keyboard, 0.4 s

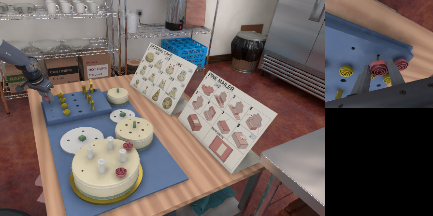R -518 648 1043, 12 94 33, -93 0 35, 35. Base. Camera 1502, 5 53 84, 100 -9 0

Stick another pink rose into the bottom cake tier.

> d39 r29 s60 e6 x34
